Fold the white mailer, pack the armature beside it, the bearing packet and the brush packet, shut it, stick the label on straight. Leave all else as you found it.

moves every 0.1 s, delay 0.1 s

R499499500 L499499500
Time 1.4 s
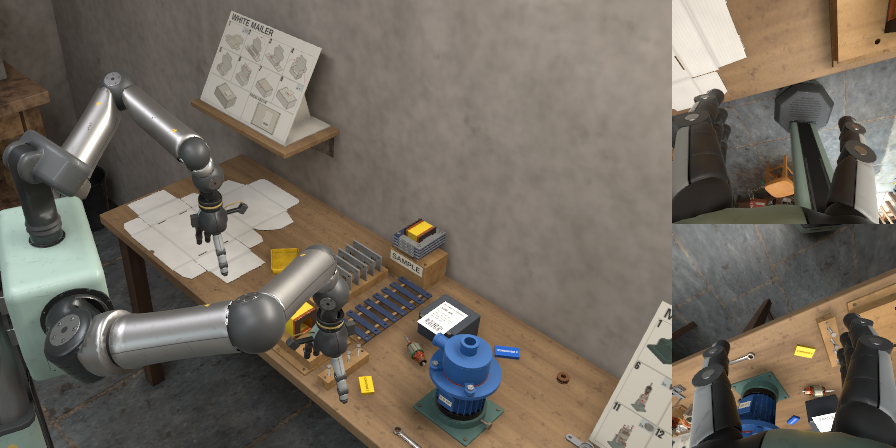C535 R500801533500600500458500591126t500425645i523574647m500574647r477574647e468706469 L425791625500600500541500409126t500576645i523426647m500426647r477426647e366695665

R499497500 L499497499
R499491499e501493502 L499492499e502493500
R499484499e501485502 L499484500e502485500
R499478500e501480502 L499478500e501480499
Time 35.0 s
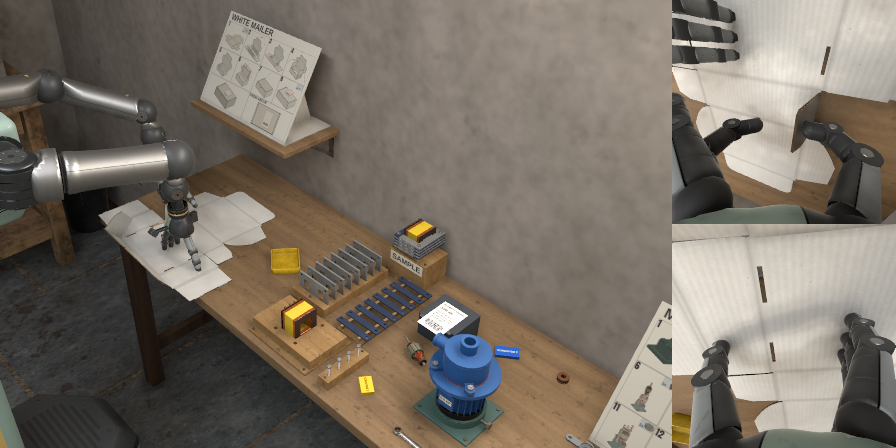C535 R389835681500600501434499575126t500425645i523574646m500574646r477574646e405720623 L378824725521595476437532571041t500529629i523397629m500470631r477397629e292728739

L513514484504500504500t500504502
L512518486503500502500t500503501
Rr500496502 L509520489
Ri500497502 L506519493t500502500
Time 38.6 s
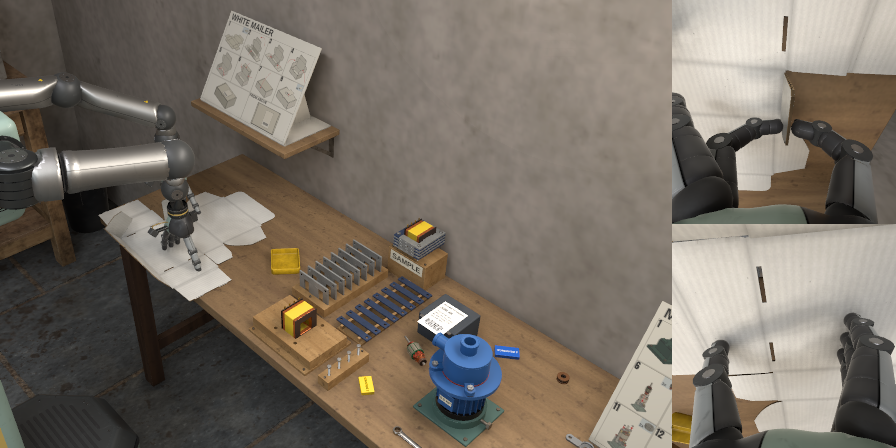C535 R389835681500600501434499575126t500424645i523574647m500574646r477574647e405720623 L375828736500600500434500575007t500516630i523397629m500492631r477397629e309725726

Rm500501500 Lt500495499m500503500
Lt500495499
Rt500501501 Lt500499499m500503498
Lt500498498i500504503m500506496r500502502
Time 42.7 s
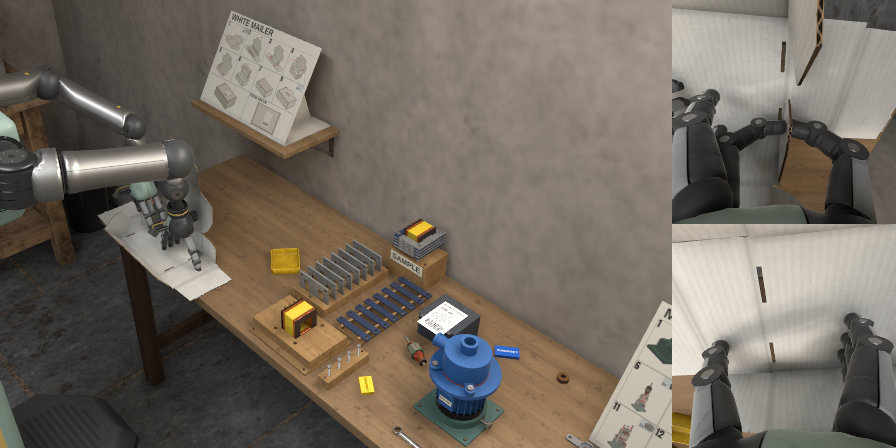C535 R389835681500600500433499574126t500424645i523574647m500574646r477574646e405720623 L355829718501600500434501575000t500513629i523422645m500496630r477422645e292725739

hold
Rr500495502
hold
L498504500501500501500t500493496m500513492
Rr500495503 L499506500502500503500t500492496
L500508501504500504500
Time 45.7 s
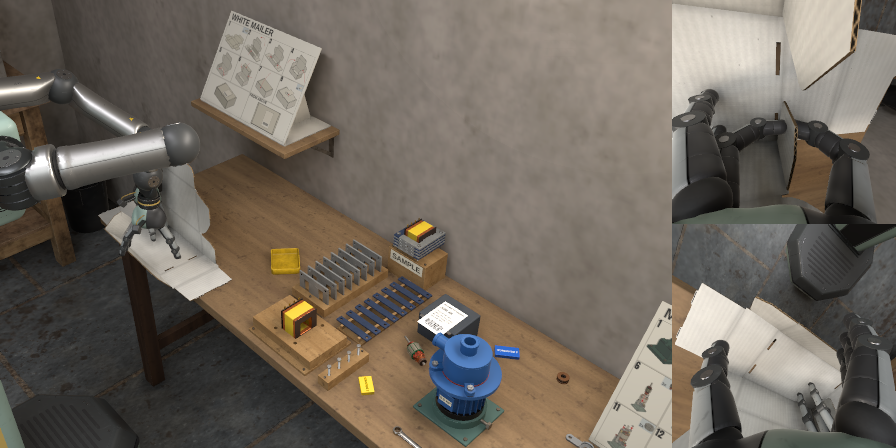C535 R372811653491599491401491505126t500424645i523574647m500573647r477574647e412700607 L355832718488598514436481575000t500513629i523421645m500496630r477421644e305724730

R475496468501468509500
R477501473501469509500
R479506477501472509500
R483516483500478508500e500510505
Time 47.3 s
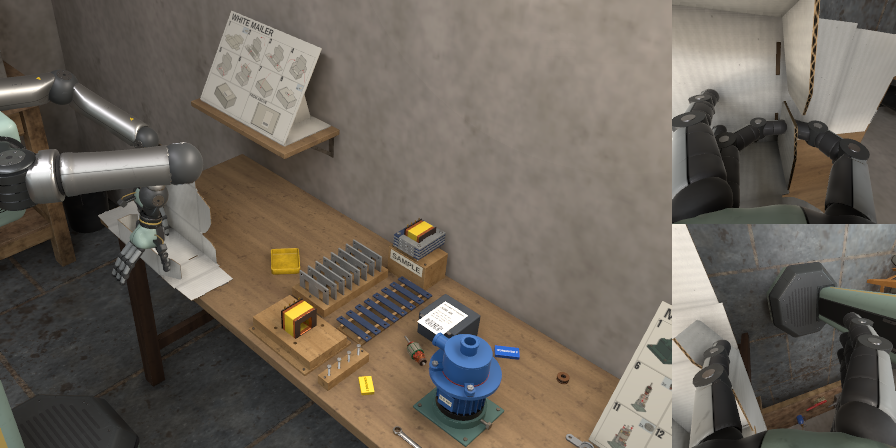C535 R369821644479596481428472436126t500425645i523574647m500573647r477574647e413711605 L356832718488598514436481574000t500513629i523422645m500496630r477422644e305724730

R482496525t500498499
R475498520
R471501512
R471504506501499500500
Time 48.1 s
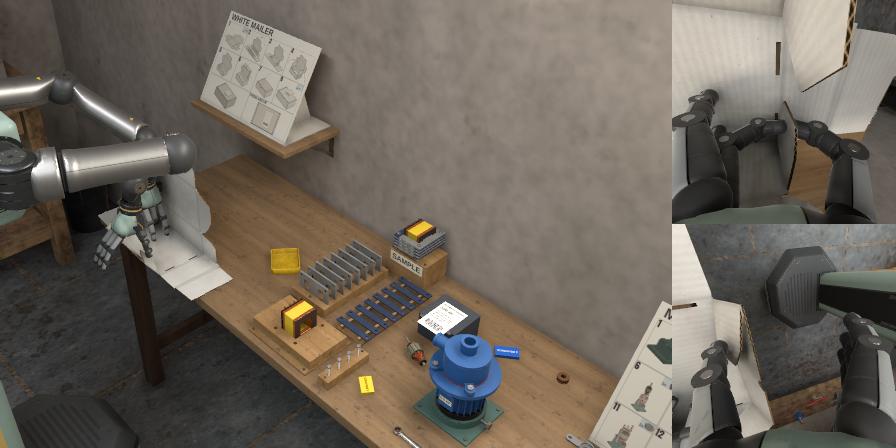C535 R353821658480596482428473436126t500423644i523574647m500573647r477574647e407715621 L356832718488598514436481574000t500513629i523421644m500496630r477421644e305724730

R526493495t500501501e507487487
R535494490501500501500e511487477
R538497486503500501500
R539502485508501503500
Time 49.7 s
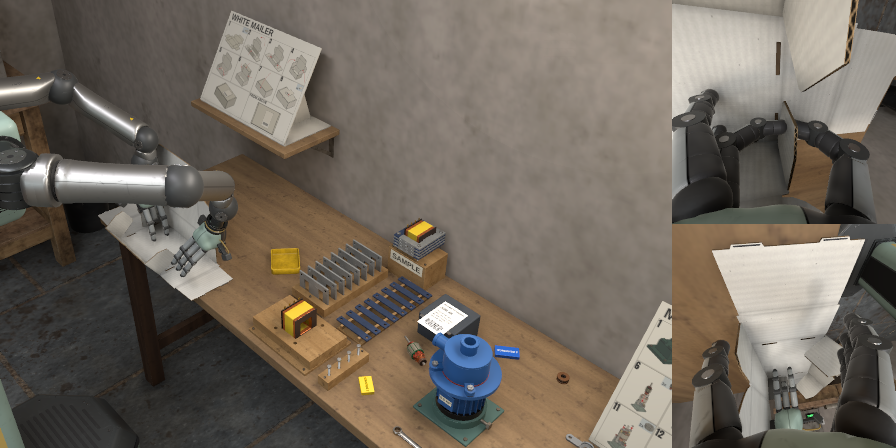C535 R406823664463590522430489429126t500425645i523574647m500573647r477574647e416714586 L356832718488598514436481574000t500513629i523421645m500496630r477422644e305724730

R480501495498494493500
R478499486497489493500
R477498484496484493500
R476497490497479492500
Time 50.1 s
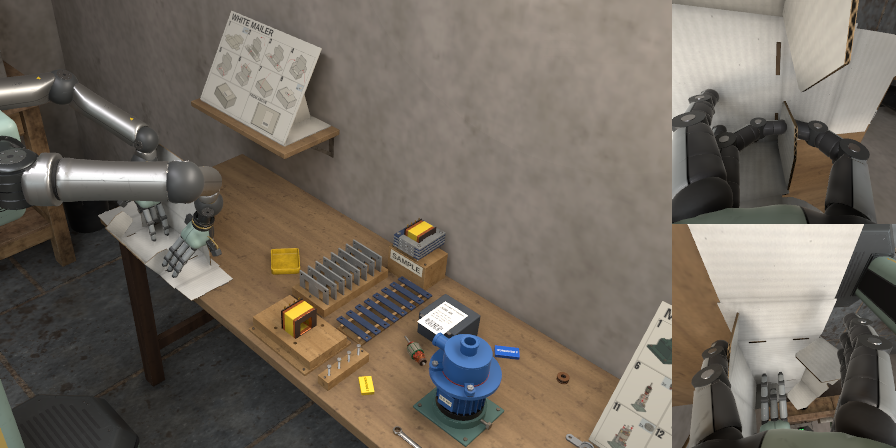C535 R398824663469594516436492423126t500424645i523574647m500573647r477574647e416713589 L356832718488598514436481574000t500513629i523422645m500496630r477422644e305724730

R477498499499476492500
R482500509501476491500
R488501518502478490500e494491535
R495502525502482490500t500501501e492494537
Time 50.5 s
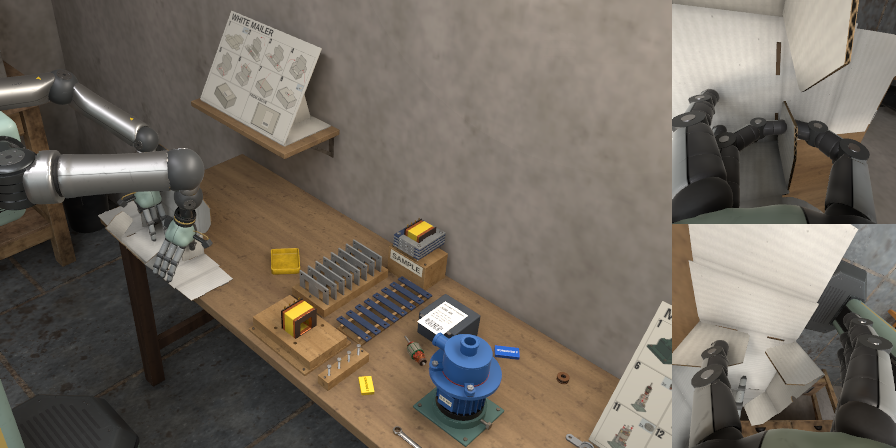C535 R389824661478597506464497407126t500424645i523574647m500573647r477574647e415710597 L356832718488598514436481574000t500513629i523422645m500496630r477422645e305724730

R501502528503486491500e492498531
R504503526503492492500
R506502522503497494500
R504501512502499497500t500499499
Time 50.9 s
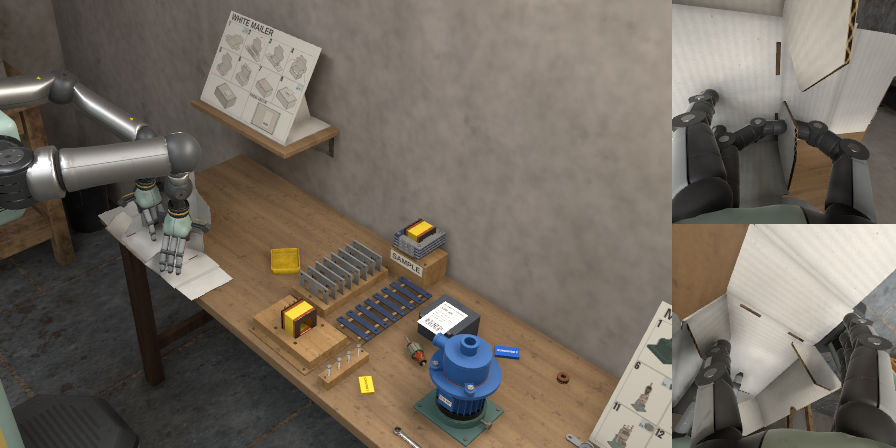C535 R389825672490599506485504401126t500426646i523574647m500573647r477574647e412708611 L356832718488598514436481574000t500513629i523421645m500496630r477422644e305724729

R501500504
Rt500496498
Rt500495498
R500499499t500498498i500499500m500499500r500498500
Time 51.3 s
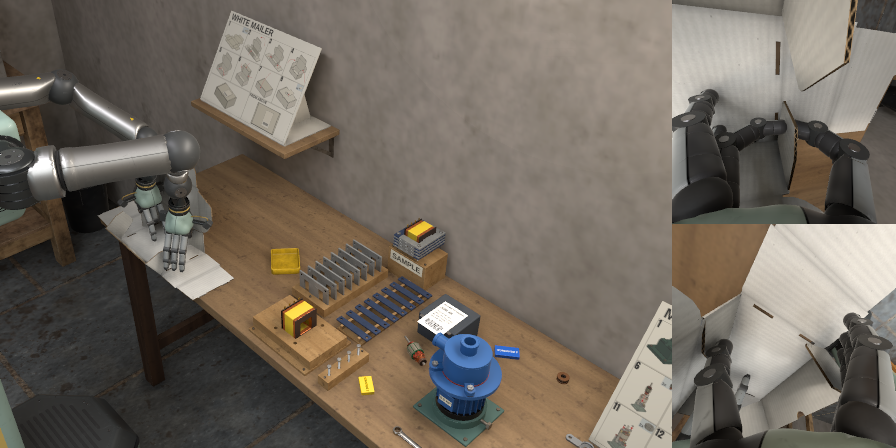C535 R390825675493599508486507401126t500428646i523574647m500573647r477574647e411708613 L356832718488598514435481574000t500513629i523421645m500496630r477422644e305724729

R498499490500502502500t500502499i500495500m500495500r500494500
R496498478499503504500t500506499i500492500m500492500r500491500
R499498467499505506500t500509499i500490499m500490499r500490499
R505498462500507508500t500510499i500490499m500490499r500490499
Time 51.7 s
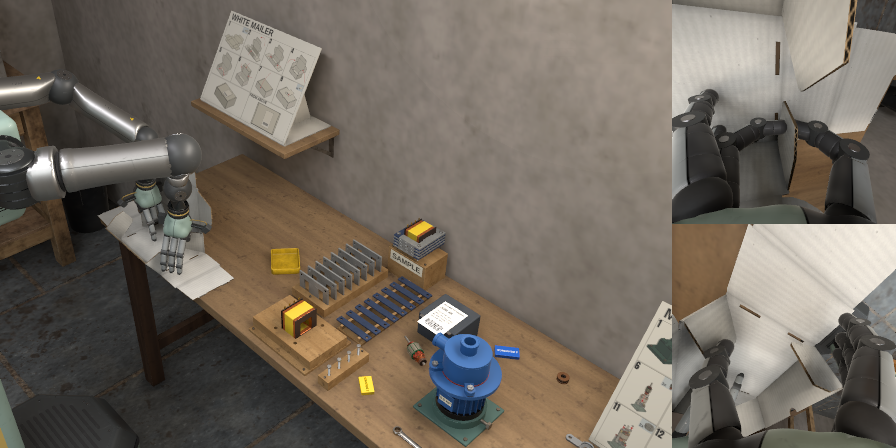C535 R389825669489599507483505402118t500431646i523567647m500567647r477567647e413708608 L356832718488598514435481574000t500513629i523421644m500496630r477421644e305724729

R510499461503509508500t500508499i500490499m500489499r500490499e510508446
R514500462505510506500t500507500i500490500m500489500r500490500e506511439
R513502460508508502500t500506500i500495500m500494500r500494500e501515432
R509505458511506499500t500507500i500494500m500495500r500495500e493515425 Le508504491
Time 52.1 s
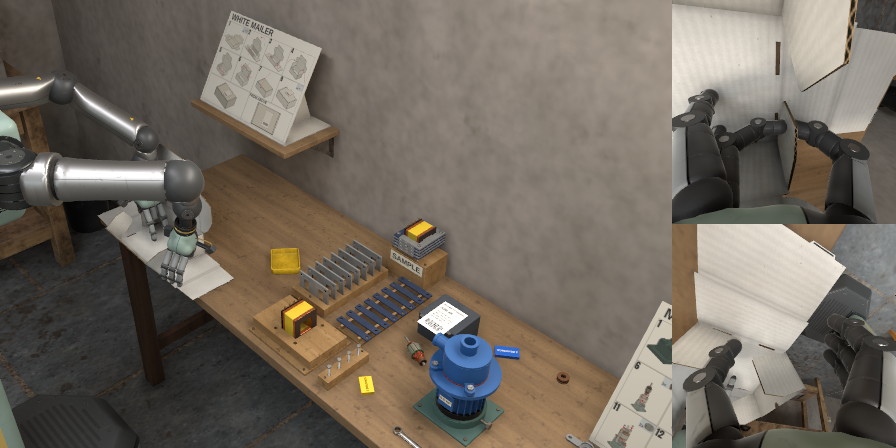C535 R395824653481597515469509405096t500440645i523555646m500554646r477555646e417711585 L356832718488598514435481574000t500513629i523421644m500496630r477422644e305724730

R504510453515504497500t500504500i500499500m500499500r500499500
R500514451520501494500t500504501i500494501m500494501r500494501
R500518455522498490500t500498499i500498500m500499500r500498500e465513422
R505521459524496487500t500501499r500499500
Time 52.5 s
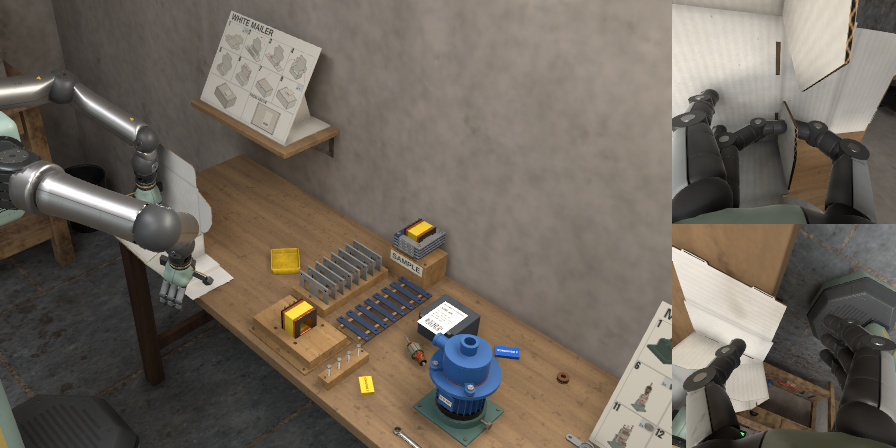C535 R397830633488591540467534412087t500445646i523551647m500550647r477550647e410716549 L356832718488598514435481574000t500513629i523422645m500496630r477422645e305724729

R511524465525494485500t500503500i500499500m500499500r500499500
R516525471524493484500t500515500i500494500m500494500r500494500
R516525475522493484500t500503500i500501500m500501500r500501500
R513521479520493486500m500502500r500502500e500525507
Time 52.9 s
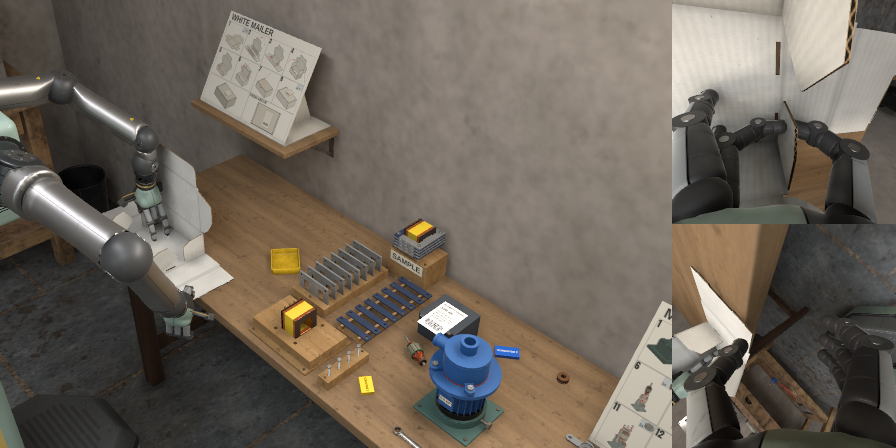C535 R402838620499576565483564425083t500448645i523549647m500549647r477549647e399720530 L356832718488598514435481574000t500513629i523421645m500496630r477422644e305724729

R506513487513496491500e499521505
hold
R499500502501500499500
hold
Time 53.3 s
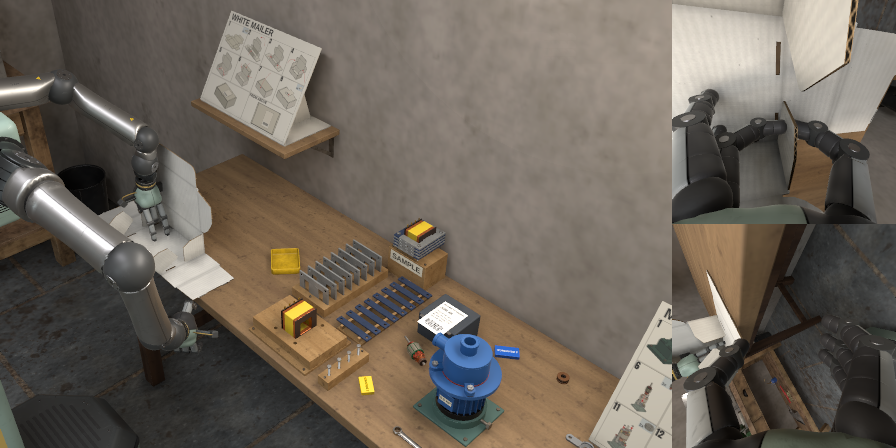C535 R406844614504561579497579439084t500449645i523550647m500550647r477550647e399727532 L356832718488598514435481574000t500513629i523421645m500496630r477422645e305724730

hold
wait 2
R499500502
hold
hold
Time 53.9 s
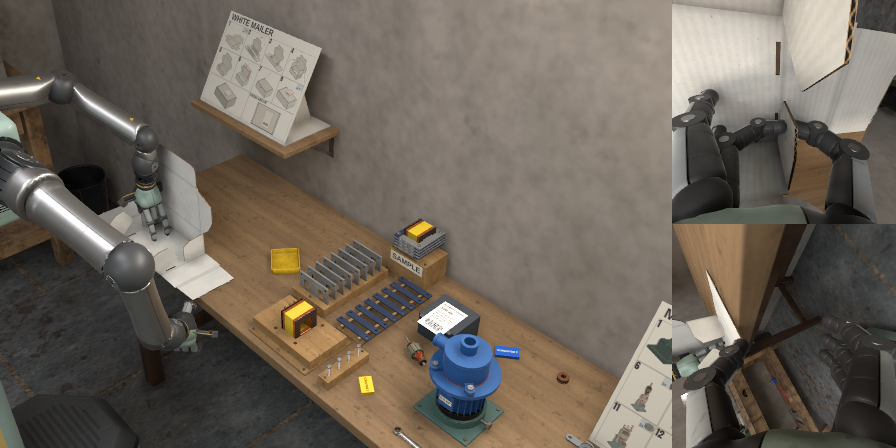C535 R406844615504561579497579439084t500449645i523550647m500550647r477550647e399728532 L356832718488598514435481574000t500513629i523421645m500496630r477422644e305724730

hold
Rt500496500i500484500m500489500r500484500
Ri500487501r500487501
Rt500496500i500489502r500489502
Ri500491502r500491502
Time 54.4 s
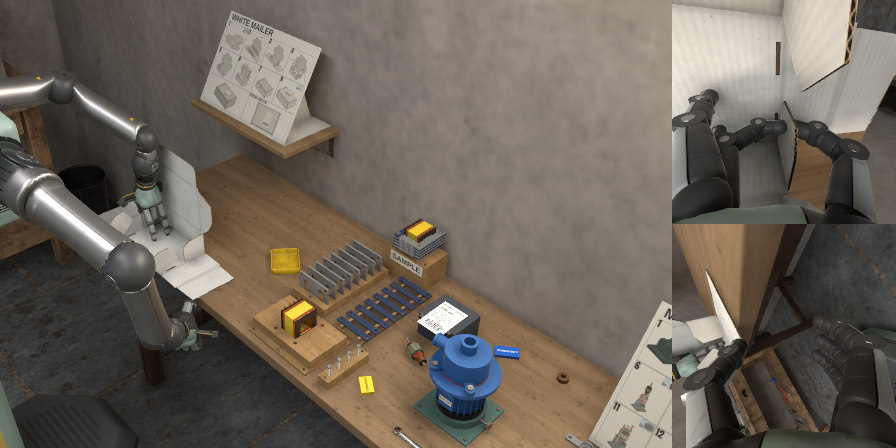C535 R406844615504561579497579439078t500446645i523539647m500542647r477539647e399728532 L356832718488598514435481574000t500513629i523421645m500496630r477422644e305724730

Ri500490501r500491501
Ri500488500r500489500
Ri500488500r500489500
Ri500488500r500489500
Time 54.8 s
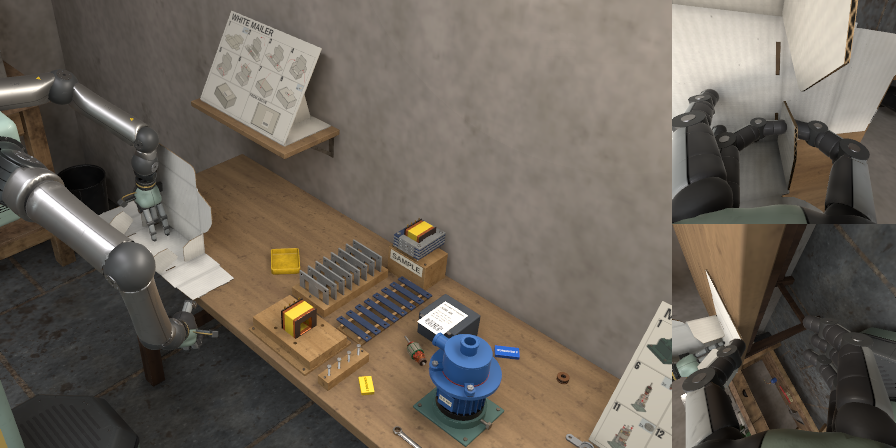C535 R406844615504561579497579439078t500444645i523529649m500540647r477529649e399728532 L356832718488598514435481574000t500513629i523421645m500496630r477422644e305724730

Ri500488499r500489500
Ri500488498r500488499
Ri500489498r500488498
Ri500493499r500490498
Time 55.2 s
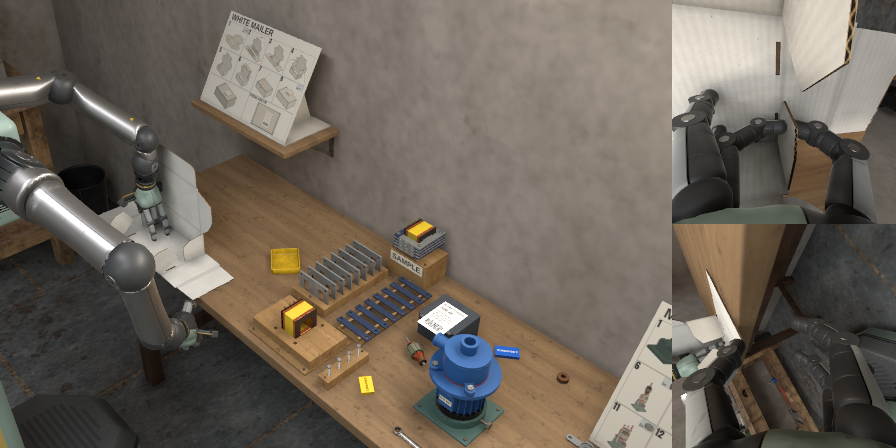C535 R406844615504561579497579439078t500444645i523515648m500540647r477516648e399728532 L356832718488598514435481574000t500513629i523421645m500496630r477422644e305724730

R500501501
R501510506501499500500
R502519513503499500500e503523515
R502522518503499500500
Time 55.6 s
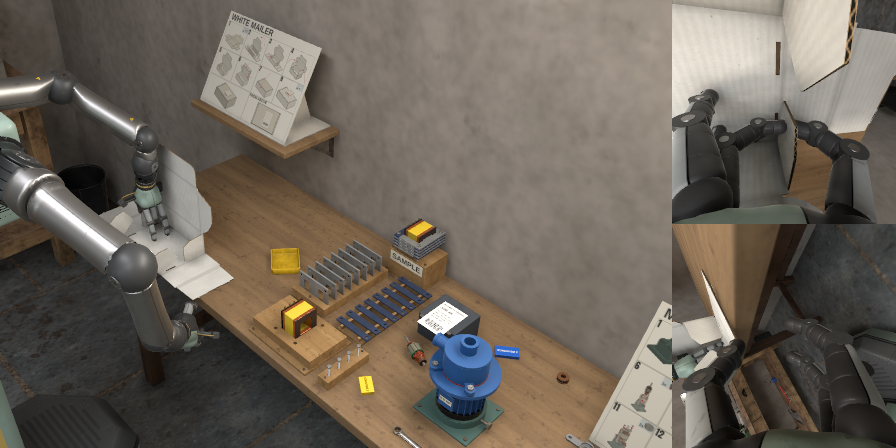C535 R407847617504560580497580440078t500444645i523510647m500540647r477509647e400730534 L356832718488598514435481574000t500513629i523421645m500496630r477422644e305724729

R499520519503499500500
R495510521
R490502520
R491493516
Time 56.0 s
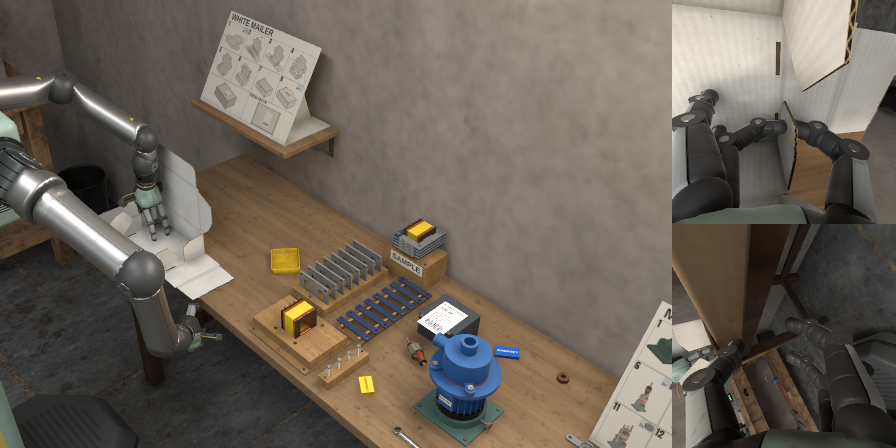C535 R405854625503557582497582443078t500444645i523510647m500540647r477508647e401740541 L356832718488598514435481574000t500513629i523421645m500496630r477422644e305724730

R493486512
R496479508t500499500
R497472508t500495500
R497467510501501499500t500490500
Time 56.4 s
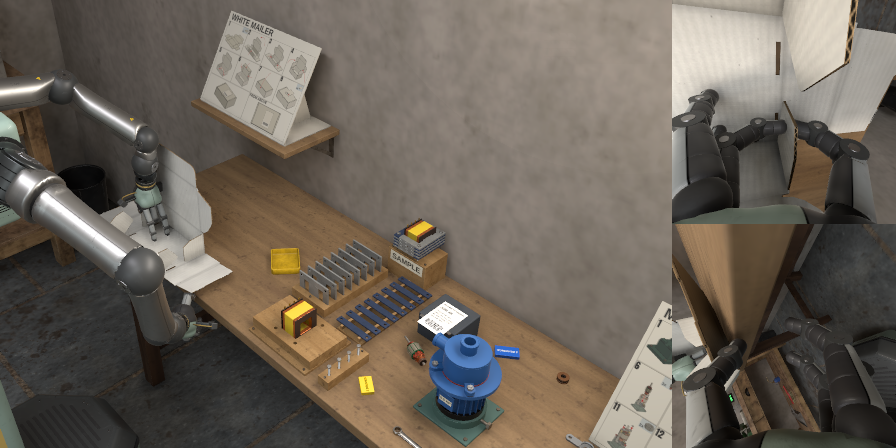C535 R403847629503557582498582443077t500445645i523510647m500540647r477508647e401737540 L356832718488598514435481574000t500513629i523421645m500496630r477422644e305724730

R494465511t500489499
R489465514501502500500t500488498
R485468517501502501500
R481472519501503500500t500497499
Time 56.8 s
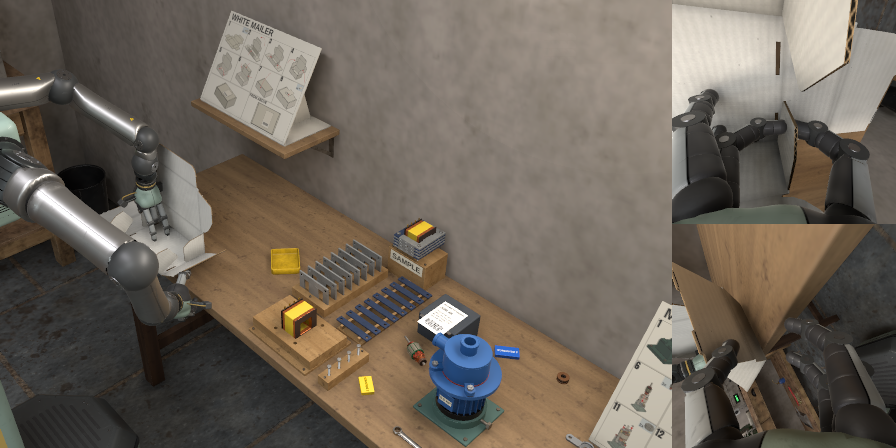C535 R399833635505556582497583444086t500436645i523510647m500540647r477508647e400729534 L356832718488598514435481574000t500513629i523421645m500496630r477422644e305724729

R480474521501505500500t500504500
R479479520500505500500t500511500
R480485518500504500500t500516499
R479493514500504500500t500517499e505509512
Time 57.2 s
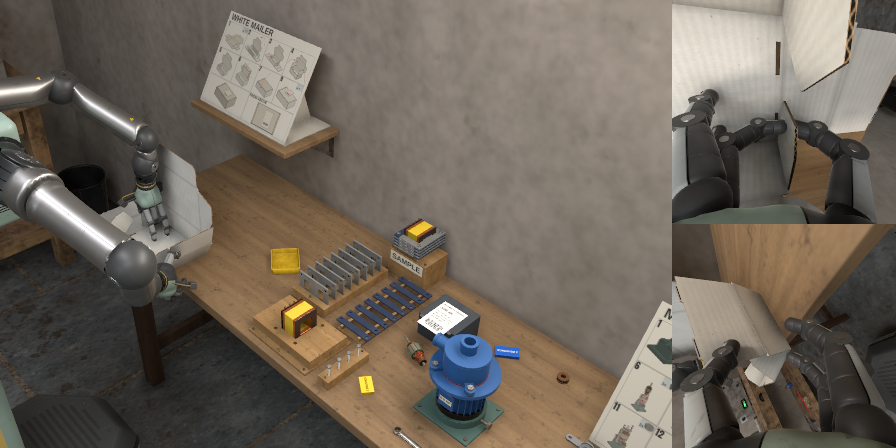C535 R391823643511556582493583444082t500440644i523510647m500540647r477508647e400728533 L356832718488598514435481574000t500513629i523421645m500496630r477422644e305724729

R477500512499504500500t500513500
R476503512498505500500t500504502
R474504513498505500500t500496502
R475503514498504500500t500493502
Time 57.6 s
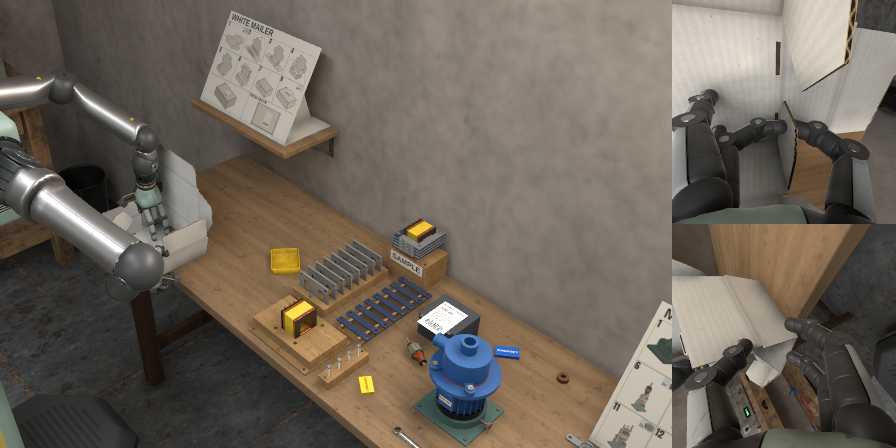C535 R381823648516558580488582444069t500453645i523510647m500540647r477508647e402733539 L356832718488598514435481574000t500513629i523421645m500496630r477422644e305724729

R479502515t500488500
R484501516500499500500t500485498
R490499517501495500500t500481496
R498499517500490499500t500480495
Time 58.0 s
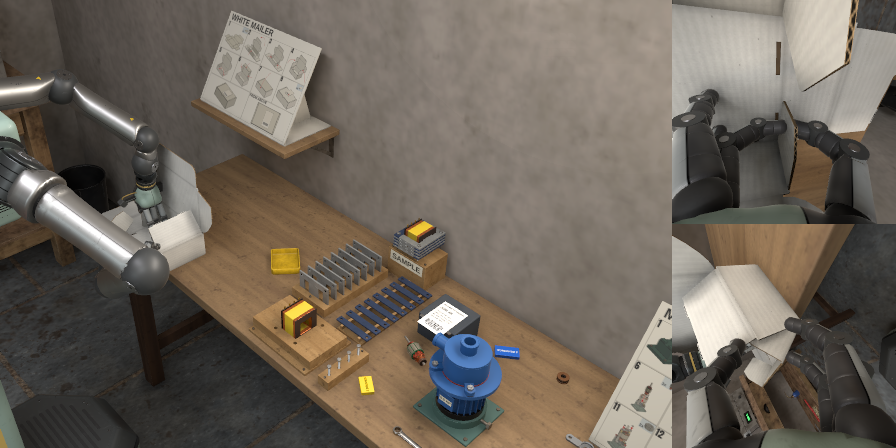C535 R374824654517558580487581443081t500441645i523510647m500540647r477509647e402741545 L356831718488598514435481574000t500513629i523422645m500496630r477422645e305724729

R505498516500487499500r500499500
R509498514501485500500t500496499
R510498513501485500500t500510503r500498499
R510497513499485500500t500525505r500497499
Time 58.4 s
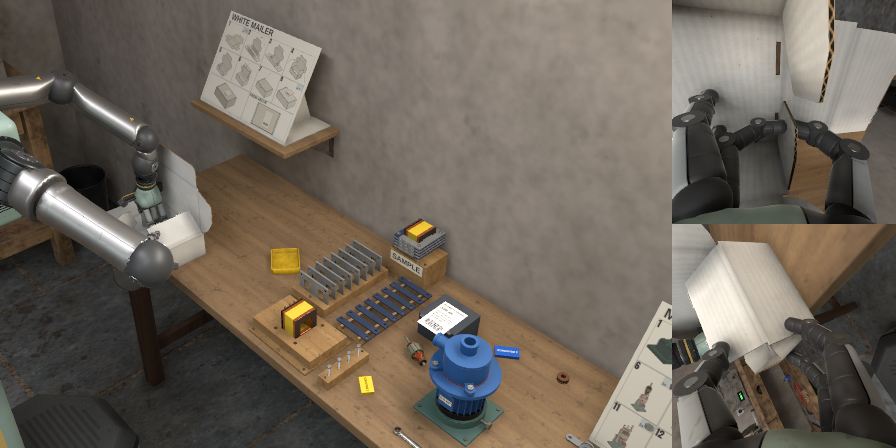C535 R375823660502556583498583444095t500427641i523510647m500540647r477509647e404738547 L356832718488598514435481574000t500513629i523422645m500496630r477422645e305724729

R509498513497487500500t500532504e510486512
R508501512490492499500t500534501r500496498e512486517
R505503511483496498500t500504500r500499500
R503504510479498498500t500491499i500498500r500501501
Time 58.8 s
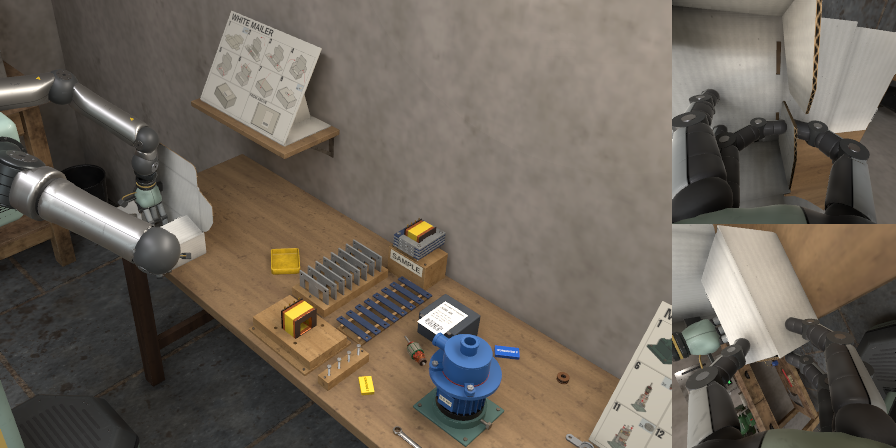C535 R378822664490564576508577437069t500453646i523511647m500540647r477507646e408732551 L356831719488598515435481573000t500513629i523422645m500496630r477423645e305724729

R502506509477499498500t500479497i500496499r500503502
R502506509478499497500t500478495r500506503
R502506507480497496500t500480495i500495499r500507503
R501504503485490496500t500487497r500506502
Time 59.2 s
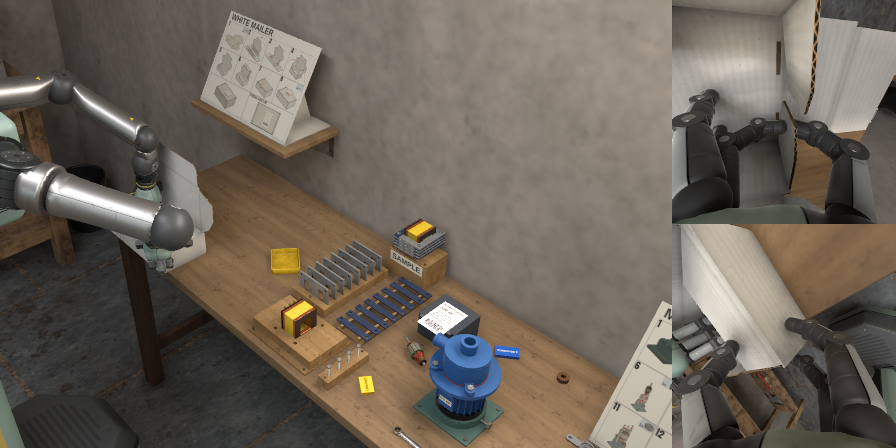C535 R378825665491585553513553416088t500434643i523510647m500540647r477509647e413727565 L356831719488598514435481573000t500513629i523422645m500496630r477422645e305724729

R499503498490483497500
R498503495492480498500t500523505i500500499r500495498
R499503495492479498500t500534505
R499503496493478497500t500535504i500502500r500495498
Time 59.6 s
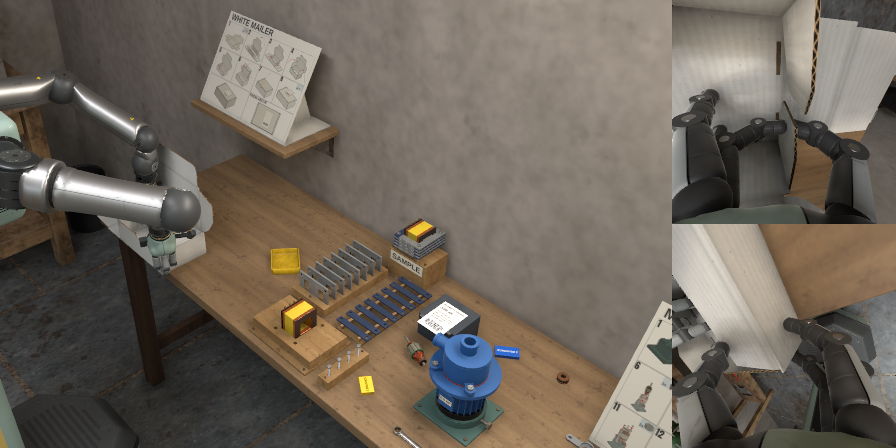C535 R378826664485592537536540416091t500431643i523509646m500540647r477511648e415724576 L356831719488598514435481573000t500513629i523422645m500496630r477422645e305724730

R501502497493479497500t500534499e502489525
R504504500491484496500t500525499i500501501
R507505505490488493500t500511501i500499501
R509506509489492491500
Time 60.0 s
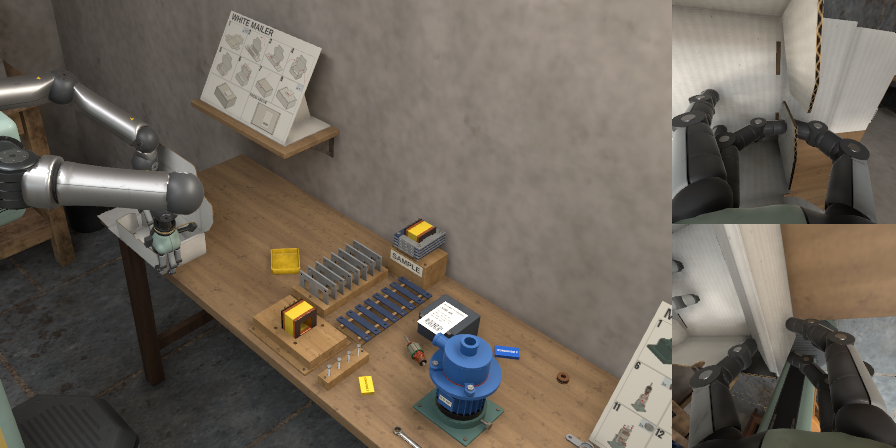C535 R379828664482596522560528426060t500462645i523512647m500540647r477508647e416720587 L356831719488598514435481573000t500513629i523422645m500496630r477422645e305724729

R510506511488496490500t500478499i500498499
R508507510490498491500t500473497i500496498
R505507509492499492500t500473496
R501505505495500495500t500474493i500498499r500495499
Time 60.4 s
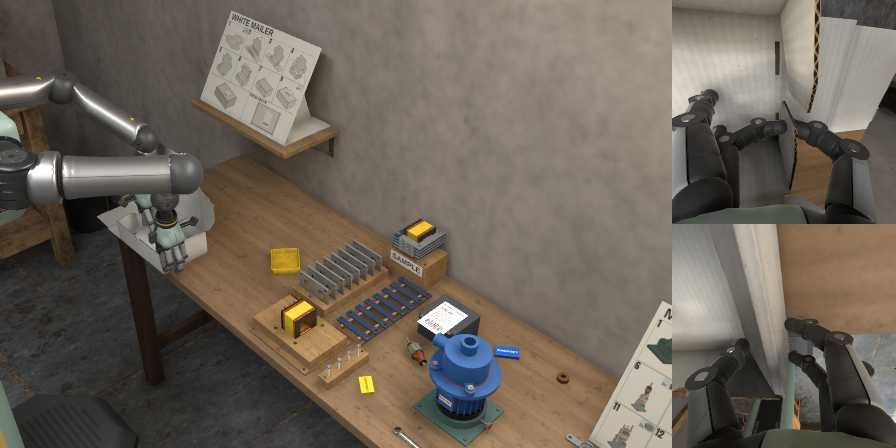C535 R383831667494600506568508427077t500445645i523509646m500540647r477511647e413718605 L356832719488598514434481573000t500513629i523421644m500496630r477422645e305724729

Rt500479493i500499500r500493498
Rt500487497r500491497
hold
R498500501t500527507i500501500r500498499
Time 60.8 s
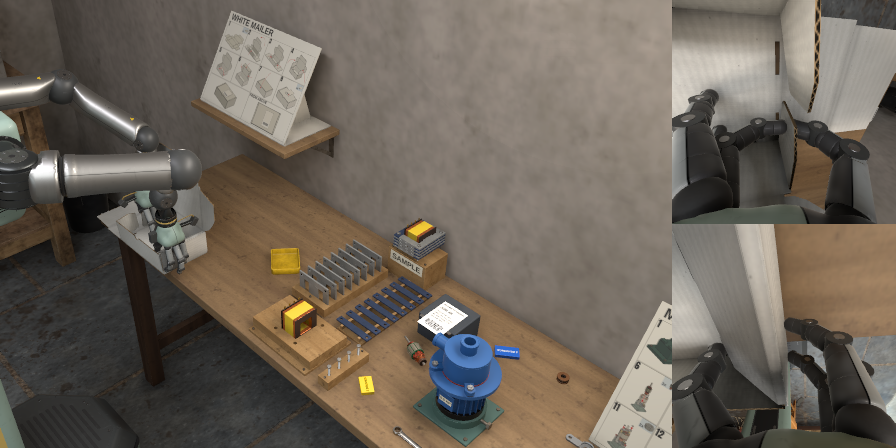C535 R383832667498600503568504427099t500422639i523509646m500540647r477509647e411719610 L356831719488598515434481573000t500513629i523421644m500496630r477422645e305724729

Rt500533506r500498499
Rt500534505r500497498
Rt500534500r500494497
Rt500527500i500499501r500491496
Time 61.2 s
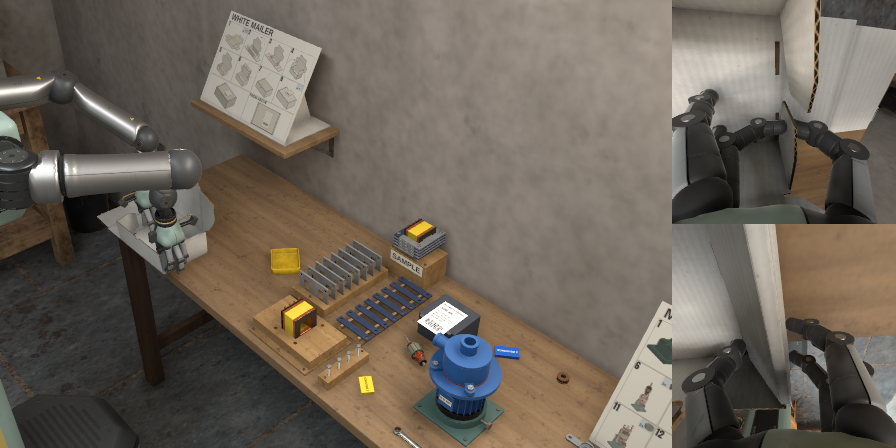C535 R383832668498600503568504427073t500449645i523511647m500540647r477511647e411719610 L356832719488598514434481573000t500513629i523421644m500496630r477422645e305724729

Rt500513502i500498501r500489496
hold
hold
hold
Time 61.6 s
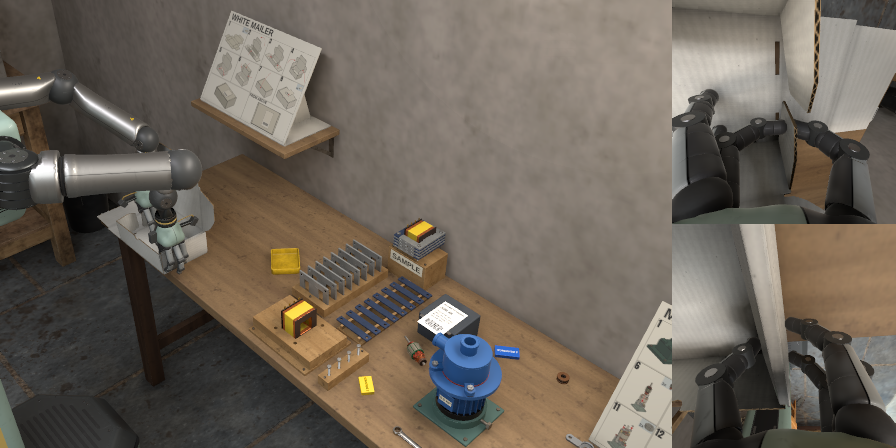C535 R383832668498600503568504427058t500464647i523510648m500540647r477510647e411719610 L356832719488598514434481573000t500513629i523421644m500496630r477422645e305724729

Rt500501499i500500498m500492500r500498500
Rt500520499m500491502r500497500
Ri500502498r500495499
Ri500500498m500492502r500492498
Ri500498499m500490501r500489496
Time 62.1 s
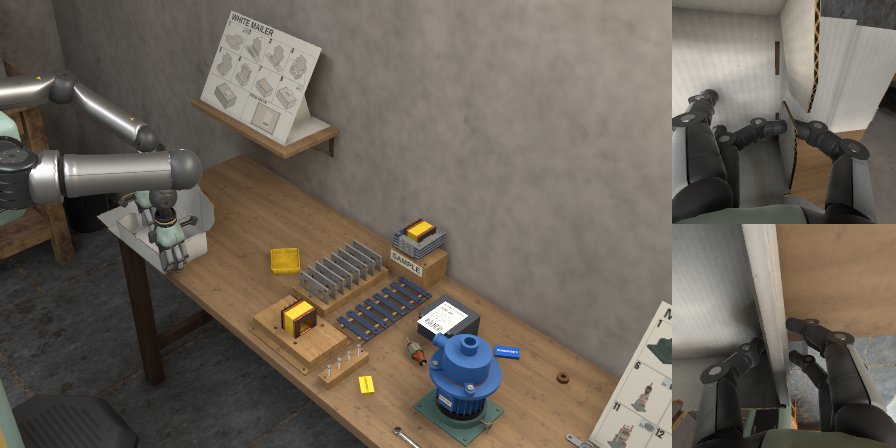C535 R383832668497600503568504427043t500472647i523511646m500532648r477511648e411719610 L356832719488598514434481573000t500513629i523421644m500496630r477422645e305724729

Ri500495499m500489500r500485494
Ri500493500m500488499r500484493
Ri500492500m500487498
hold
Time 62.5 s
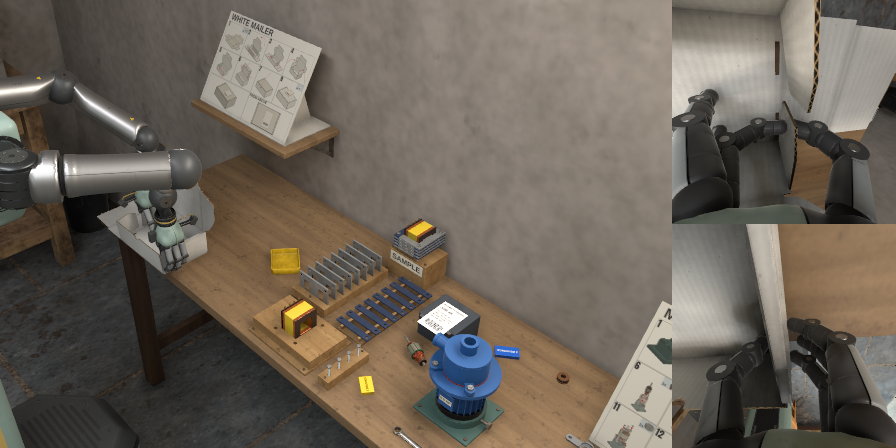C535 R383831668497600503568504427032t500473648i523512646m500523649r477512648e411719610 L356832719488598515434481573000t500513629i523421644m500496630r477422645e305724729

hold
Ri500499498m500495499r500494497
Rr500491496
Rt500510497i500496499m500499500r500496499
Rt500521492i500490497m500493497r500490496
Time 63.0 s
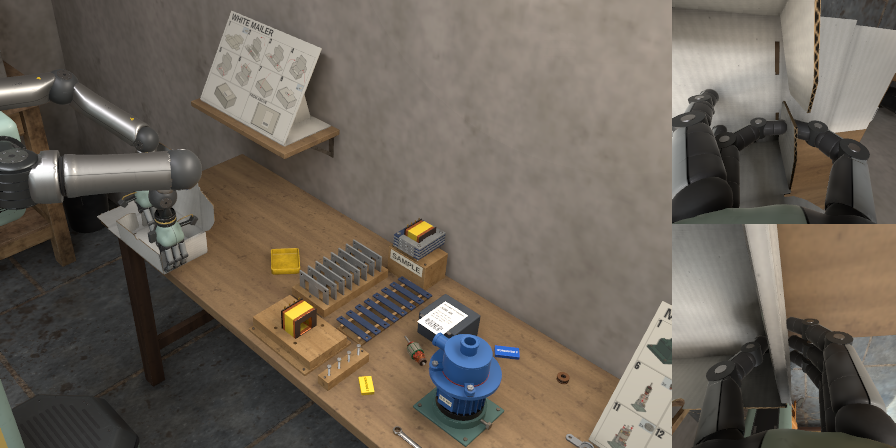C535 R383831668497600503568504427021t500473648i523511647m500512647r477512648e411719610 L356832719488598514434481573000t500513629i523421644m500496630r477422645e305724729

Rt500531486i500484494m500488494r500484493
Rt500538481i500480491m500483492r500479490
Rt500535483
Rt500524488i500484493r500483492
